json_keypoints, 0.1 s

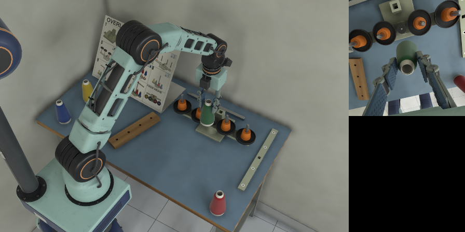R 556 -115 980, 0 0 -100, 0 -100 0, 42. Base. Camera -353 -582 2083, 54 37 -75, 56 -83 -1
{"arm": {"points": [555.8, -115.6, 1099.7, 555.7, -84.1, 979.8, 555.9, -146.4, 979.6]}, "base": [0.0, 0.0, 0.000]}

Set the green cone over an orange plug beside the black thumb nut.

{"arm": {"points": [591.5, -76.3, 1130.7, 591.7, -47.2, 1010.9, 591.9, -104.0, 1010.5]}, "base": [0.1, 0.0, 0.000]}
